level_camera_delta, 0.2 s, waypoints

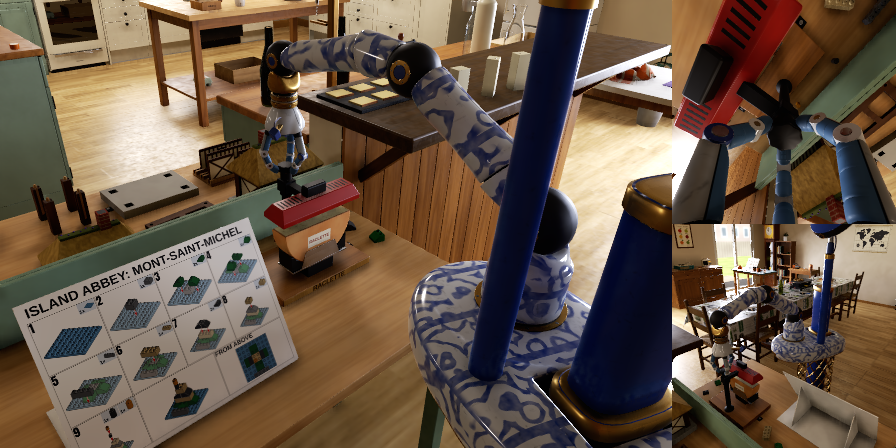R -105 537 1175, 0 100 1, -77 0 63, 32, tips 0 -23 146, 21 12 146, -22 12 146. Base. Camera 1573, 1 51 86, 100 -2 0

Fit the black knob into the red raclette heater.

R499503501500559500485t500522490i473487485m526483484 B500500500
